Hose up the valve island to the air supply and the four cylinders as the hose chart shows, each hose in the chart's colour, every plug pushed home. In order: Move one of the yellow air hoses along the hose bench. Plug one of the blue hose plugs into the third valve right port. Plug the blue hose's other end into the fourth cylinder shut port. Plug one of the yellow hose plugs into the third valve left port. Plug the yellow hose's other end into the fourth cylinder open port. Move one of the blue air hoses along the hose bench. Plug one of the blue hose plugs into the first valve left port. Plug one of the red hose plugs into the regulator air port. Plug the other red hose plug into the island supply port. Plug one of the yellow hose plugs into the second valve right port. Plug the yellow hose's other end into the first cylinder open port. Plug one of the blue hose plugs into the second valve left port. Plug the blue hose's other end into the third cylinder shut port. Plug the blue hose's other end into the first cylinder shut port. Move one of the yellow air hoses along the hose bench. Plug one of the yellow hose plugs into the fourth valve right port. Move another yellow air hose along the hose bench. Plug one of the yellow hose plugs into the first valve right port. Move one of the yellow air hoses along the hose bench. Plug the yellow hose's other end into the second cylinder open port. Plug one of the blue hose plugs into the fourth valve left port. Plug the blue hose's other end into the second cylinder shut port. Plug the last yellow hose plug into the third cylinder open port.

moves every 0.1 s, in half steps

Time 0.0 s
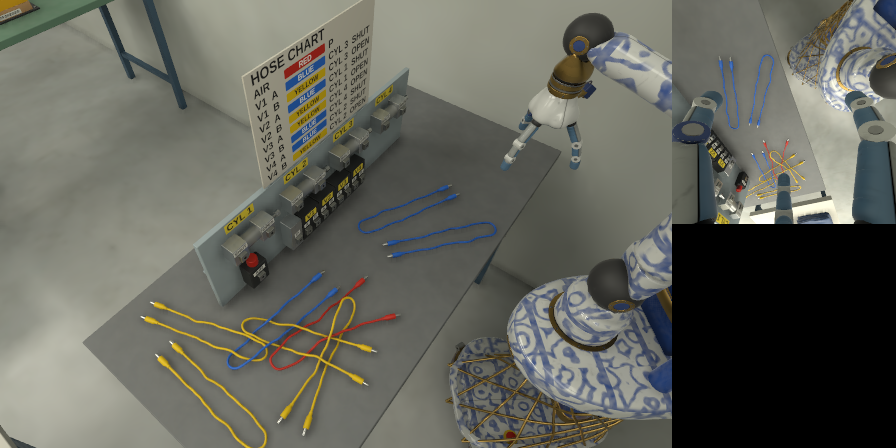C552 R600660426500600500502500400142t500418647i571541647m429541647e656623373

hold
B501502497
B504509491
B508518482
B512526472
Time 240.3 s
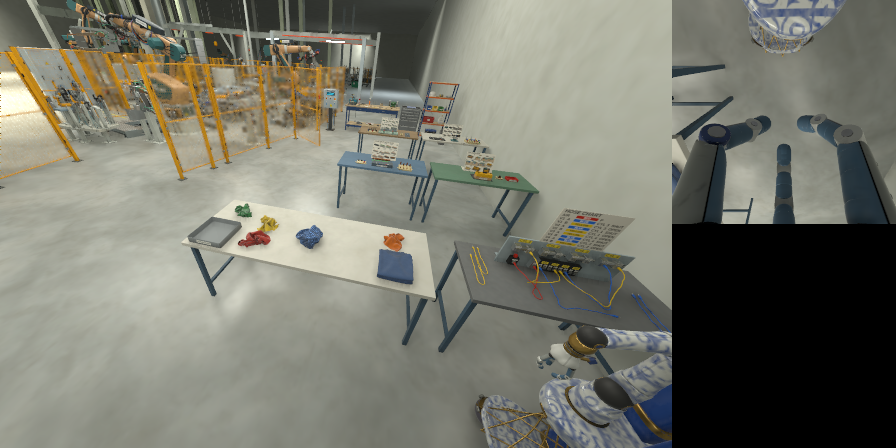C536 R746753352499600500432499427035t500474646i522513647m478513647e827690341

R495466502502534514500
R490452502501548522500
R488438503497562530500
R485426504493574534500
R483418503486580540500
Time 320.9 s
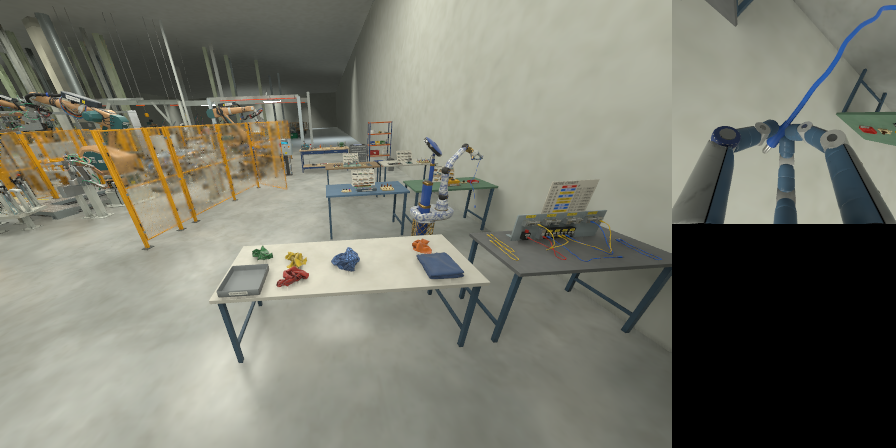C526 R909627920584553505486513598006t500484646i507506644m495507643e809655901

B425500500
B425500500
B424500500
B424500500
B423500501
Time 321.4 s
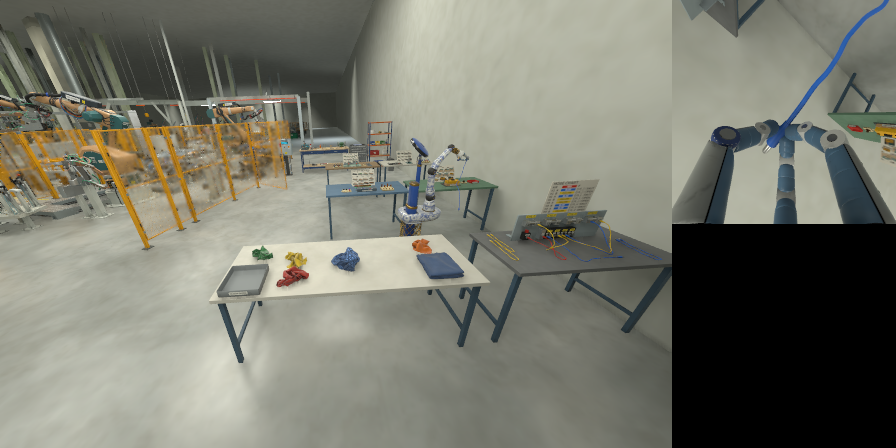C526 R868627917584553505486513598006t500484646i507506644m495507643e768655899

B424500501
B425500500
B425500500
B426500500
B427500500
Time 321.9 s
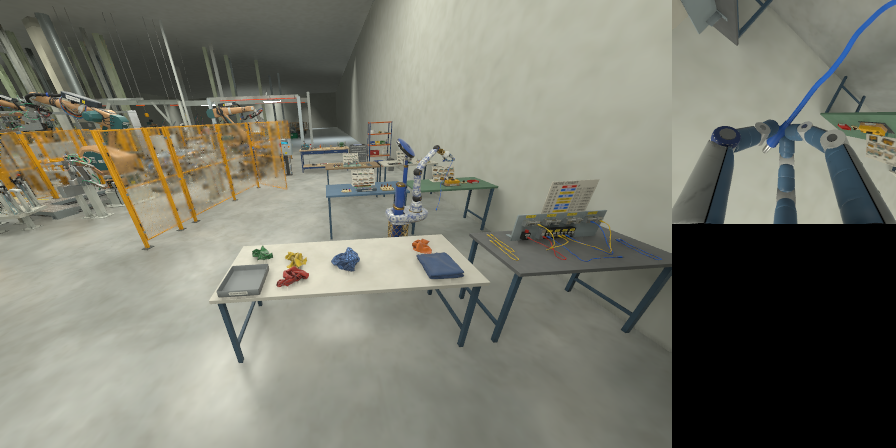C526 R827627915584553505486513598006t500484646i507506644m495507643e727655896

B428500501
B429500501
Rt500518490m510491493 B431500500
B433500500
B434500500
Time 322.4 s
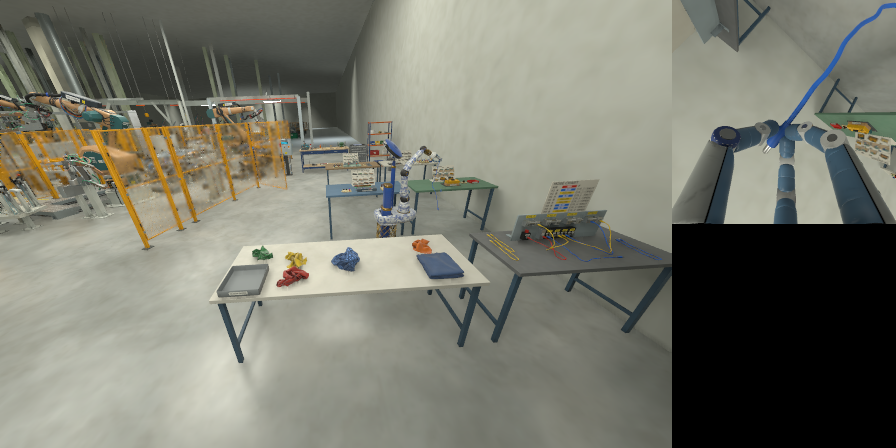C526 R789627913584553505485513598006t500485646i507506644m495507643e688655894

B437500500
B438500500
B441500500
B443500501
B444500501
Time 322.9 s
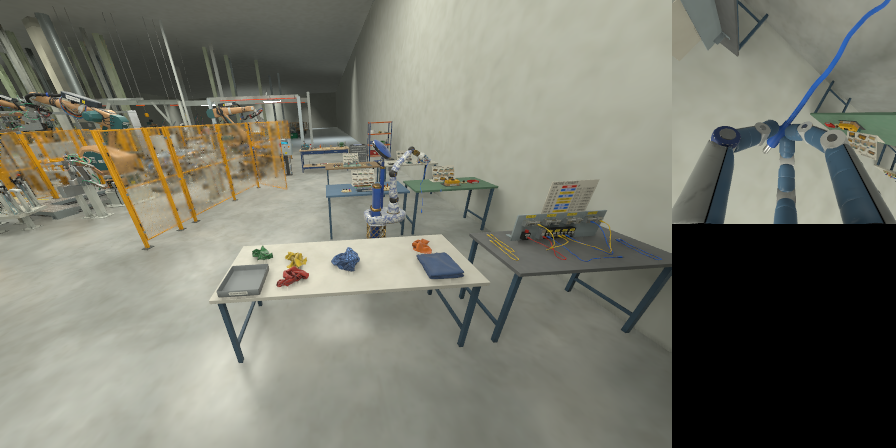C526 R759627911584553505485513598006t500485645i507506644m495507643e655655891

B448500500
B451500500
B454500500
B457500500
B460500500
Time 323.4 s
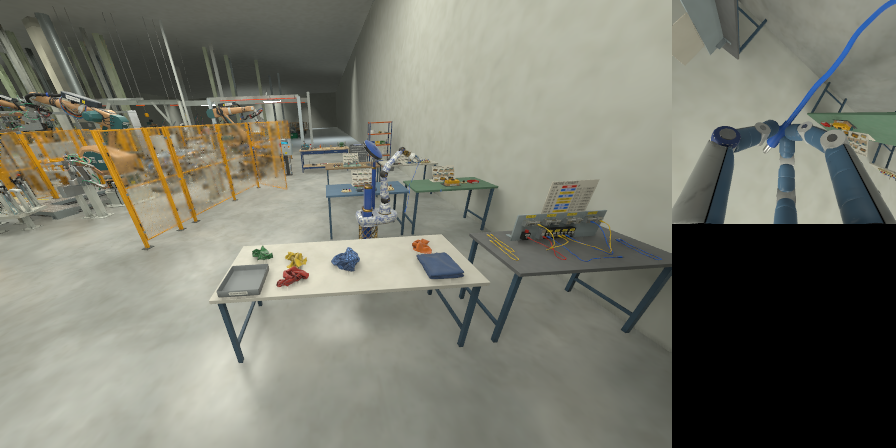C526 R730627909584553505485513598006t500485645i507506644m495507643e628655890

B463500500
B466500500
B469500500
B473500500
B476500500
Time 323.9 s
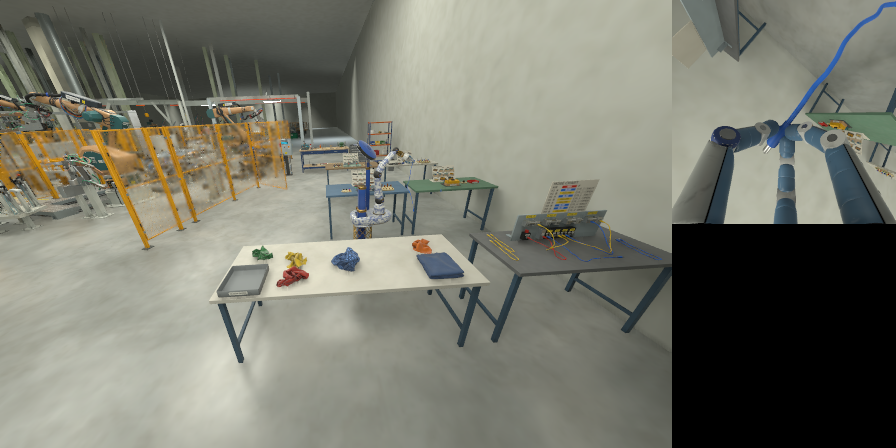C526 R713627908584553505485513598006t500485645i507506644m495507643e610655888

B480500500
B483500501
B487500501
B491500500
B495500500
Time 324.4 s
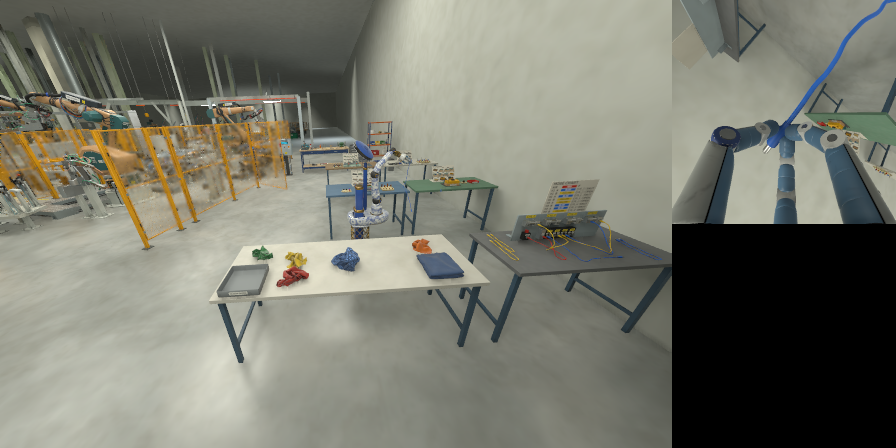C526 R705627907584553506485513598006t500485645i507506644m495507643e602655888

hold
B497500500
B495500500
B491500500
B487500500
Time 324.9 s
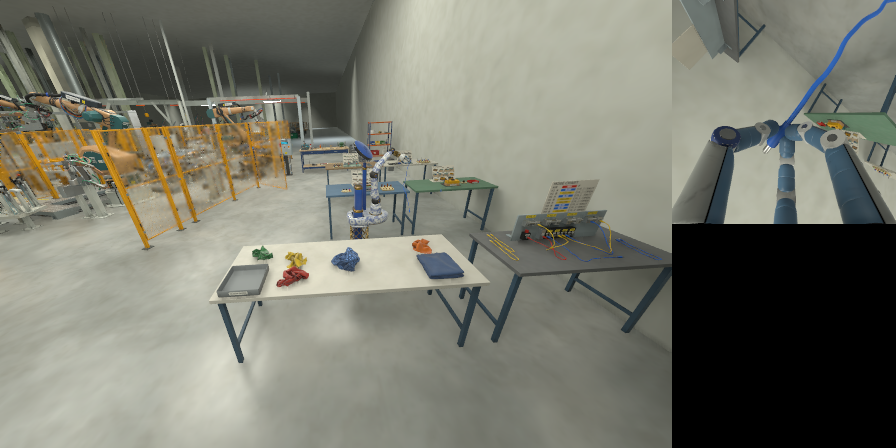C526 R703627907584553506485513598006t500485645i507506644m495507643e599655888

B484500500
B481500500
B477500500
B473500500
B470500500
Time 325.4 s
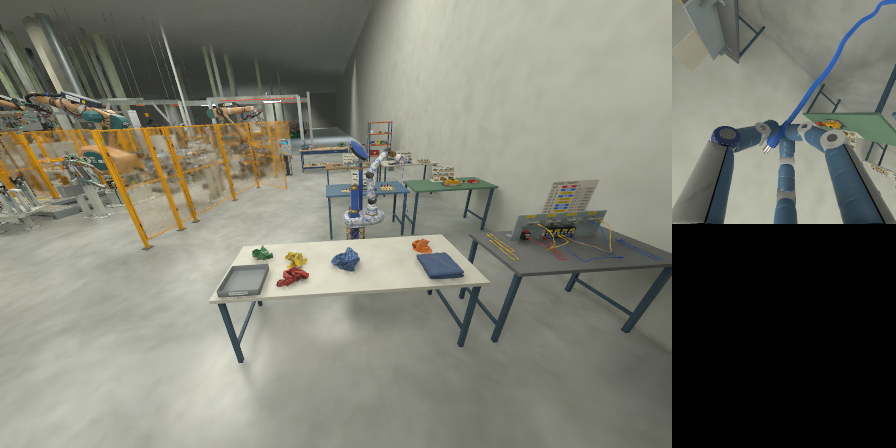C526 R690627906584553506485513598006t500485645i507506644m495507643e588655887

B466500500
B463500500
B460500500
B457500500
B454500500
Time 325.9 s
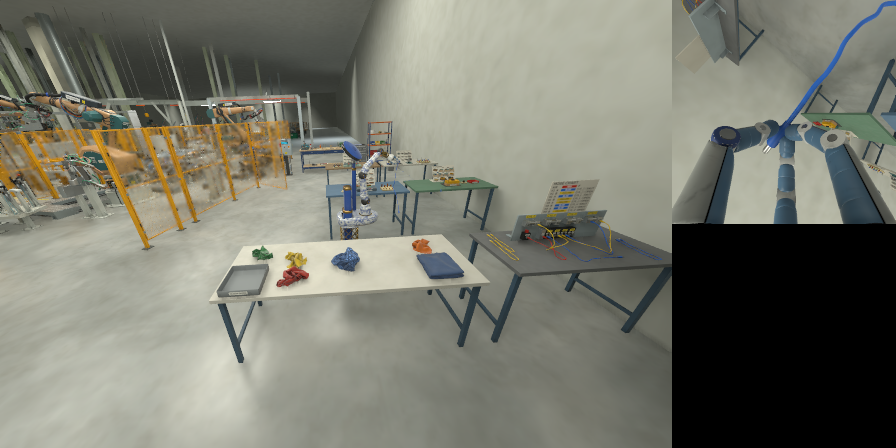C526 R668627905584553506485513598006t500485645i507506644m495507643e567655886

B450500500
B447500500
B446500500
B443500501
B441500501
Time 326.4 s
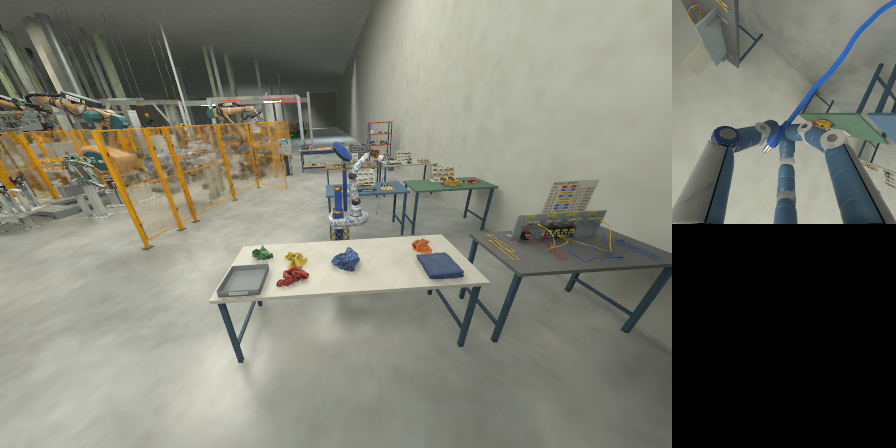C526 R638627903584553506485513598006t500485645i507506644m495507643e538655884

B439500500
B436500500
B435500500
B432500500
B431500500
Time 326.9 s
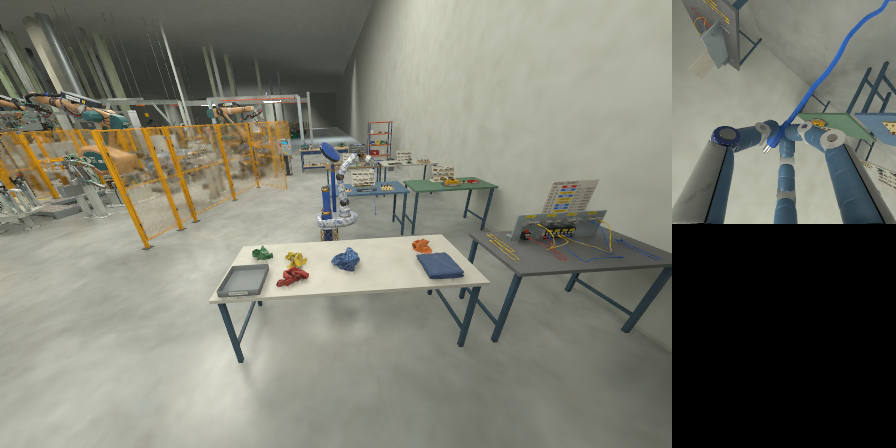C526 R602627901584553506485513598006t500485645i507506644m495507643e502655881

B430500500
B429500500
B427500501
B428500501
B425500500
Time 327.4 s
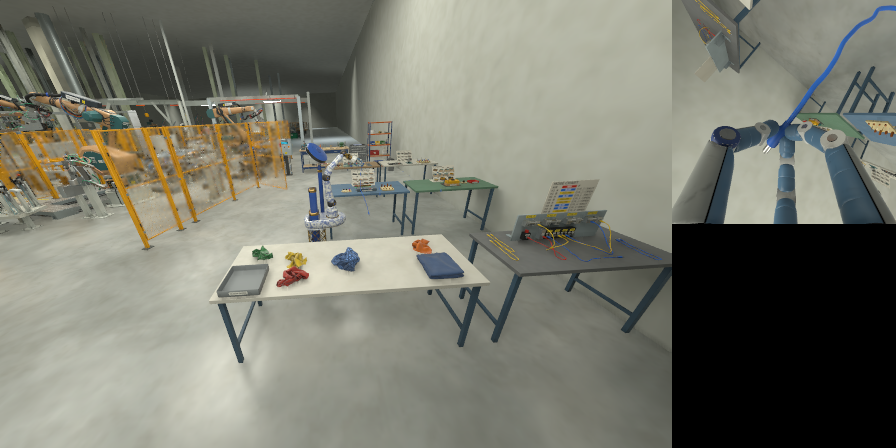C526 R563627898584554506485513598006t500485645i507506644m495507643e463655878

B424500500
B424500500
B425500500
B425500500
B424500501
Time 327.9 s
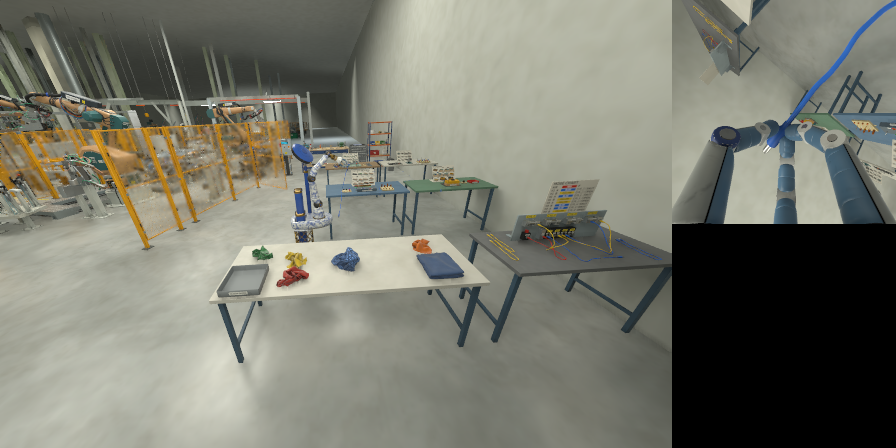C526 R526627895584553506485513598006t500485645i507506644m495507643e422655875

B424500501
B425500500
B426500500
B427500500
B428500500
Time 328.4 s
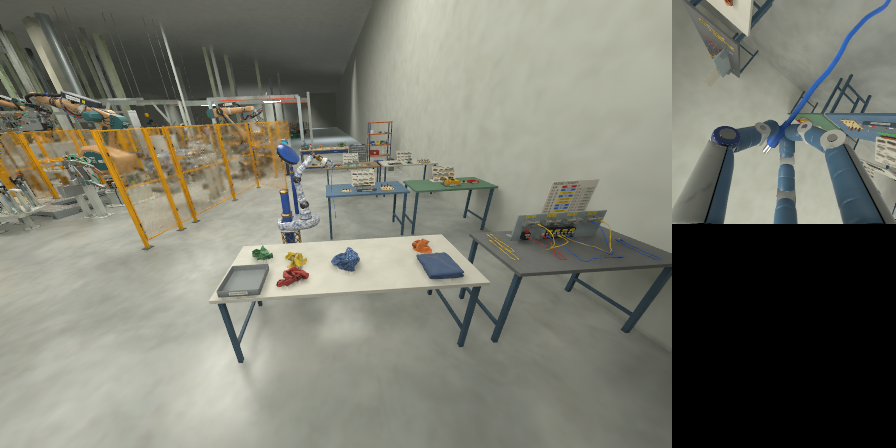C526 R485627893584553506485513598006t500485645i507506644m495507643e381655872

B429500500
B430500500
B432500501
B434500501
B436500500
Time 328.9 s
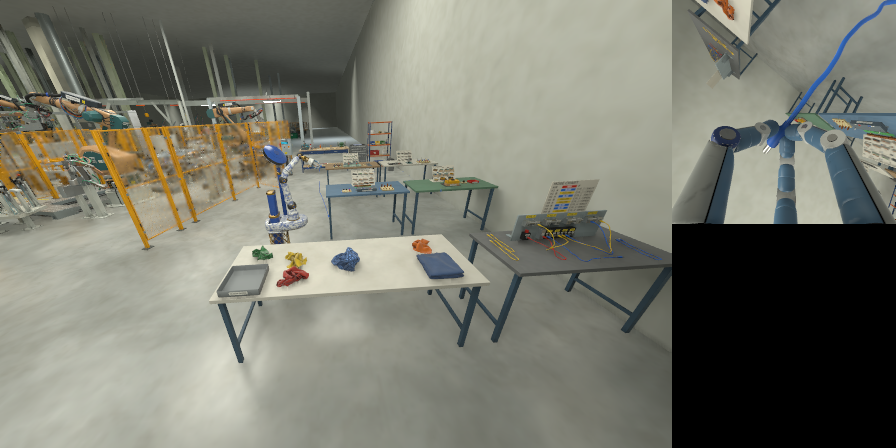C526 R443627890584553506485513598006t500485645i507506644m495507643e343655870

B437500500
B439500500
B442500500
B444500500
B447500500
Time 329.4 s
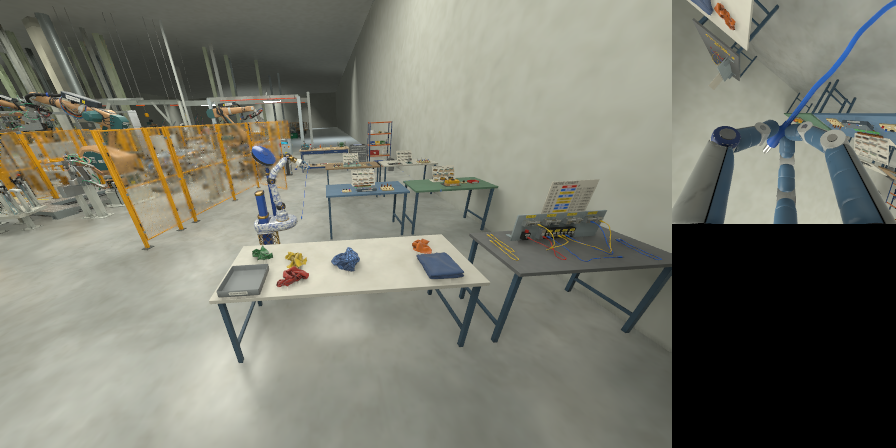C526 R411627887584553506485513598006t500485645i507506644m495507643e310655867

B450500500
B452500501
B456500501
B459500500
B461500500
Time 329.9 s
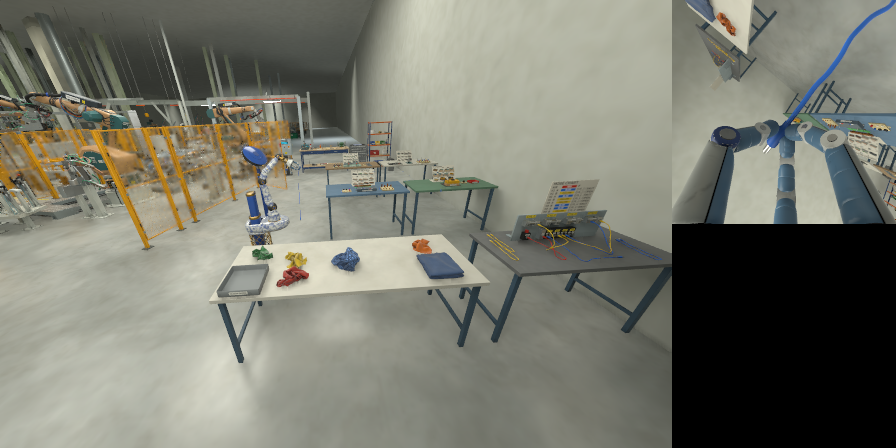C526 R386627886584553506484513598006t500485645i507506644m495507643e285655865

B464500500
B468500500
B472500500
B475500500
B478500500
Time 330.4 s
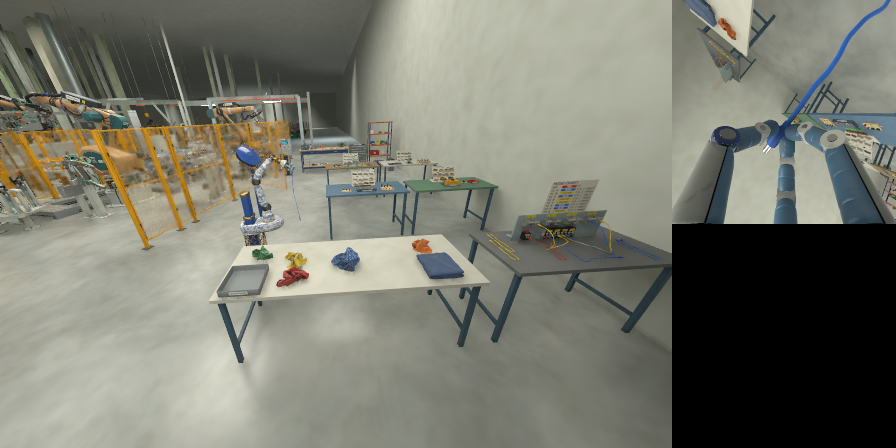C526 R370627884584553506484513598006t500485645i507506644m495507643e268655864

B481500500
B485500500
B489500500
B493500500
hold
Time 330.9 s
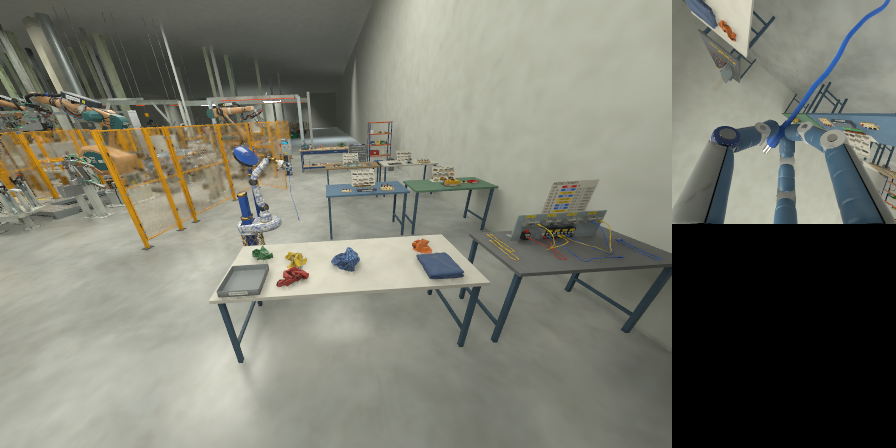C526 R364627884584553506484513598006t500485645i507506644m495507643e260655864

hold
hold
hold
hold
B499500501
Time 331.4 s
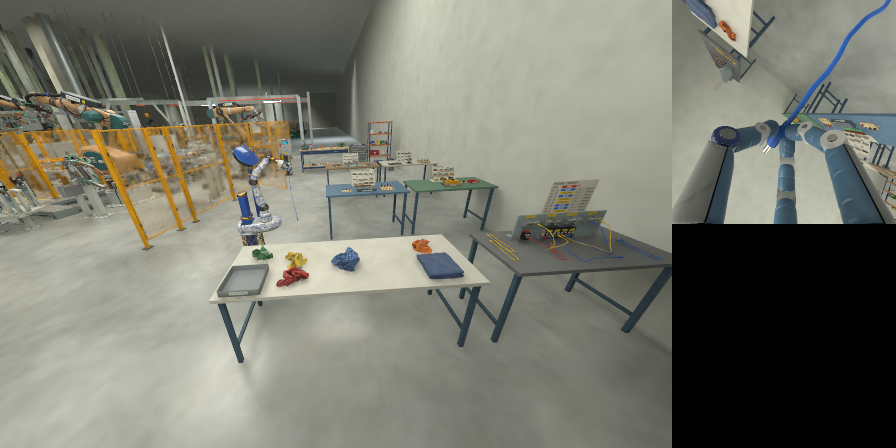C526 R364627884584553506484513598006t500485645i507506644m495507643e260655863

B496500502
B493500504
B490500507
B486501509
B482501511
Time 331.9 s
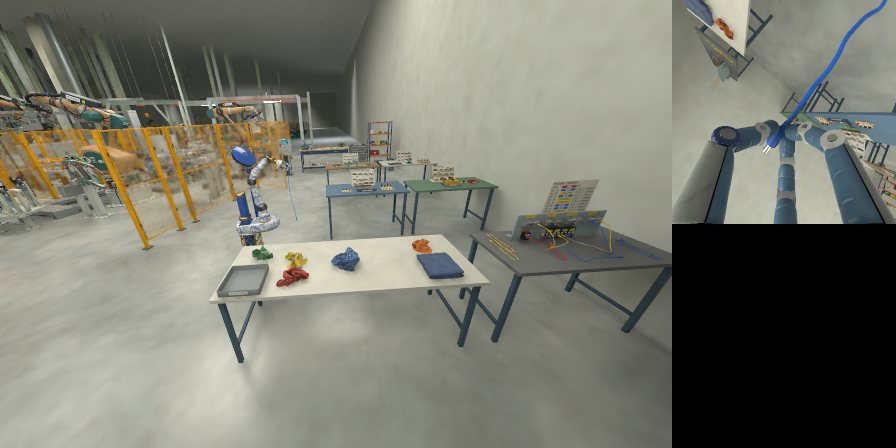C526 R358627886584553508482513597006t500485645i507506644m495507643e256655863

B478500513
B475500516
B472500518
B469501520
B465501522
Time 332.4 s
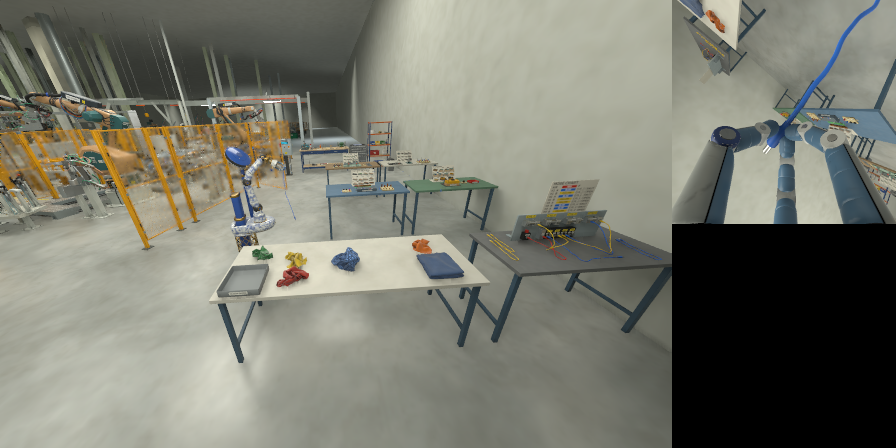C526 R342627892583553514475513596006t500485645i507506644m495507643e242655862

B462500524
B459500526
B456500527
B454500529
B451500531
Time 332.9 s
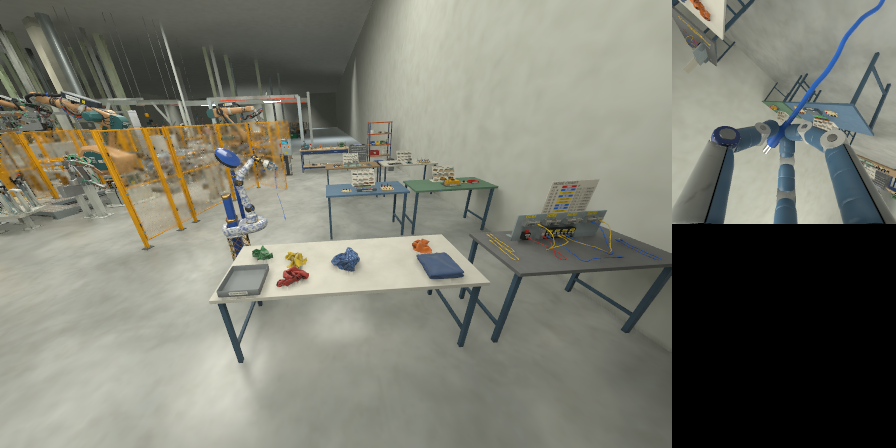C526 R316627898581553523466513593006t500485645i507506644m495507643e221655859

B448500533
B444500535
B442500536
B440500538
B438500539
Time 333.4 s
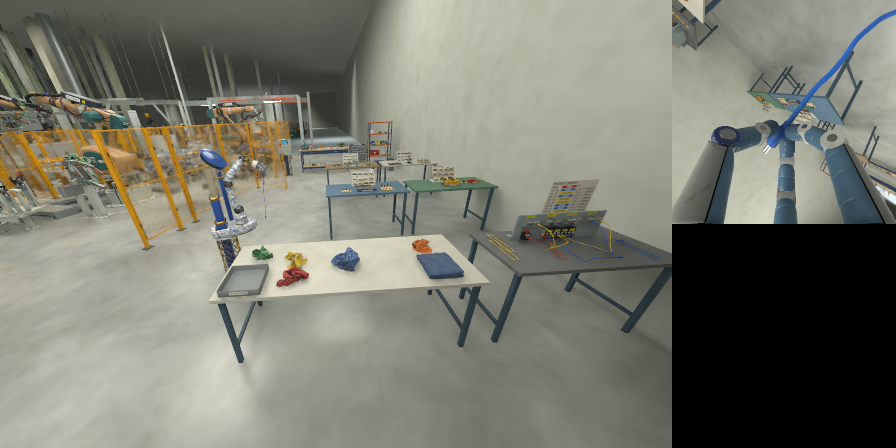C526 R281627903578553534453513587006t500485645i507506644m495507643e193655851

B437500540
B434499541
B432499543
B430500544
B429500544
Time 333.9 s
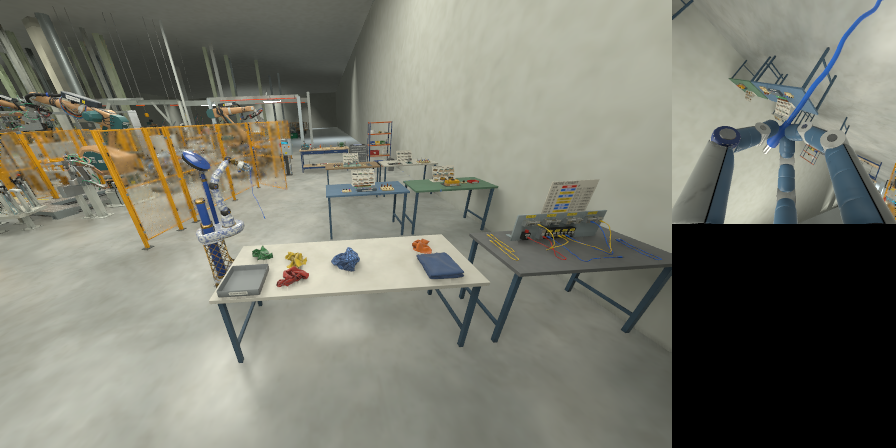C526 R240627902571553546440513579006t500485645i507506644m495507643e161655836

B428499545
B428499546
B427499546
B427499546
B426499547
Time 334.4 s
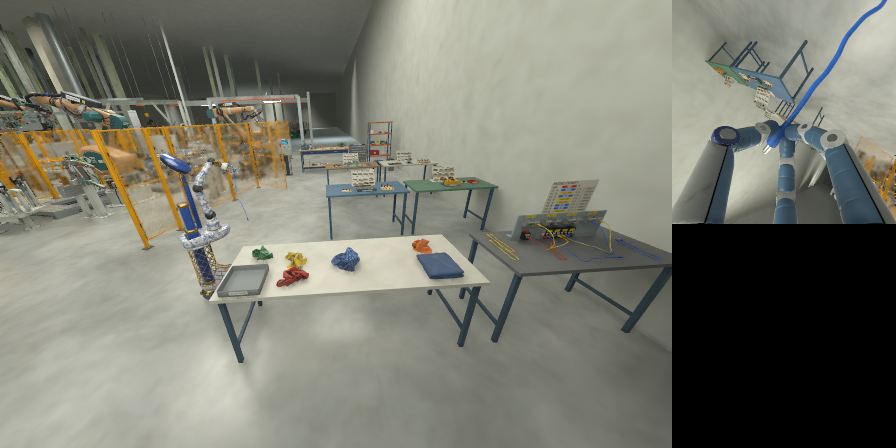C526 R196627893562554557427513567006t500485645i507506644m495507643e130655815

B423499548
B425499547
B424499548
B424499548
B426499547
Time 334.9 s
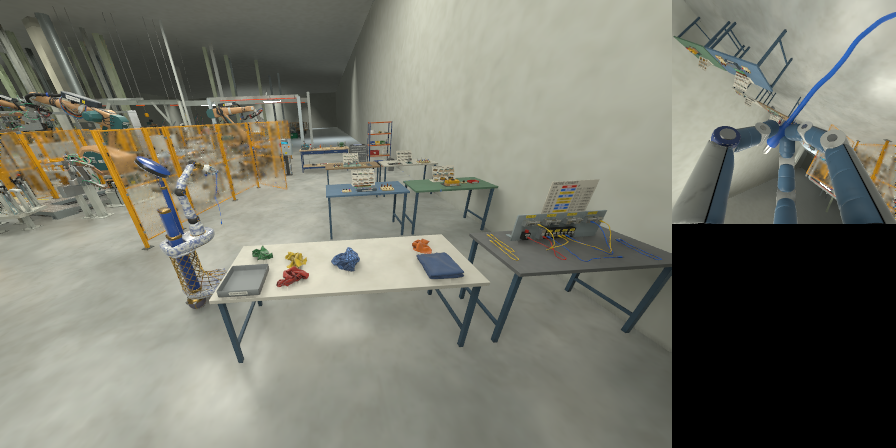C526 R151627876551553568416513552006t500485645i507506644m495507643e102655787

B426499547
B425499547
B427499546
B426499546
B428500545
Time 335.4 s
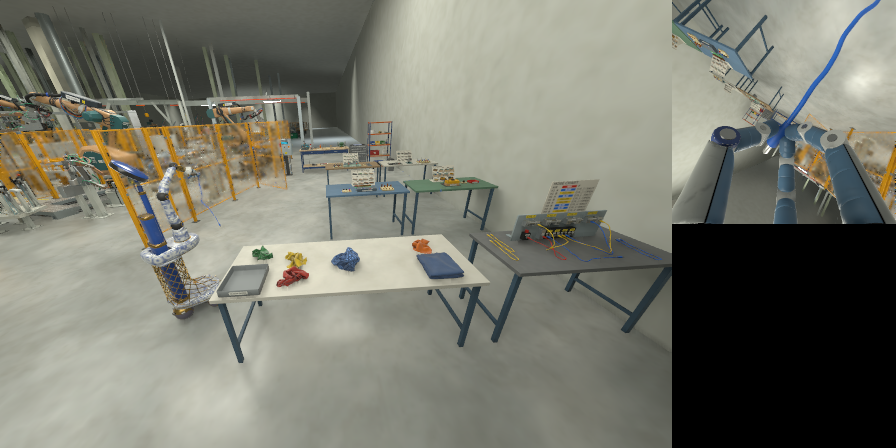C526 R113627852538553576408513537006t500485645i507506644m495507643e080655756

B430500544
B432499543
B432499543
B434500541
B436500540
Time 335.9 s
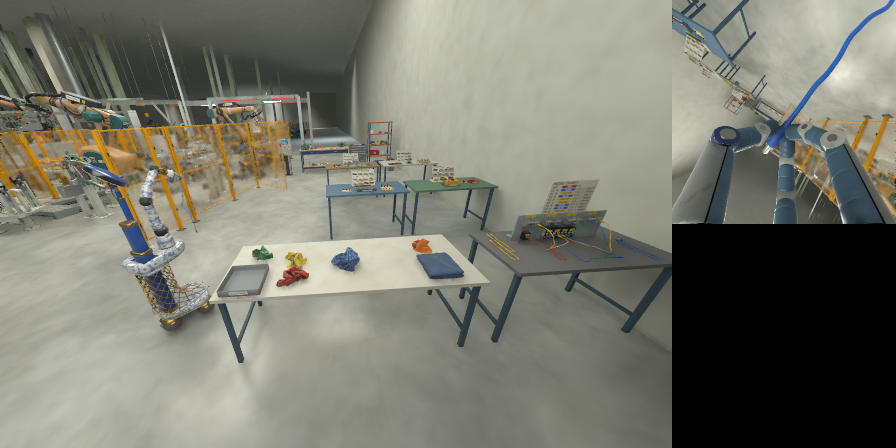C526 R082627824525553581403513521006t500485645i507506644m495507643e065655724

B438500539
B441500537
B443500536
B445499535
B448500533
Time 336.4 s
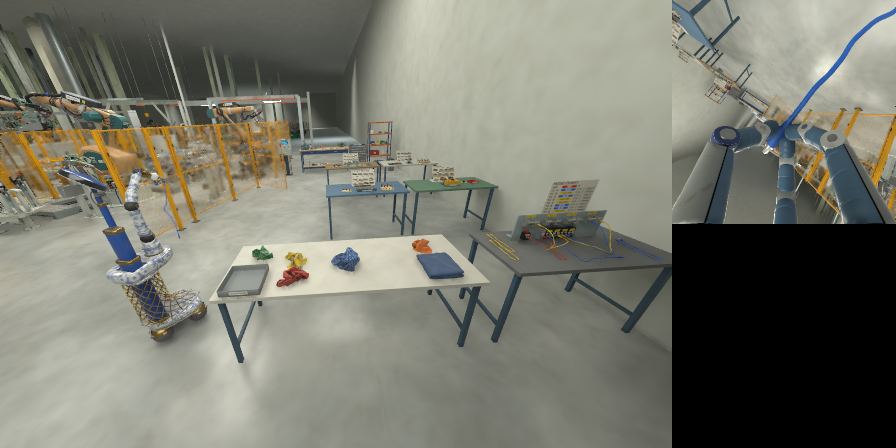C526 R060627797513553584401513508006t500485645i507506644m495507643e056655694

B450500531
B453500529
B457500527
Rt500518490i484489488m511490492 B459500526
B462500524
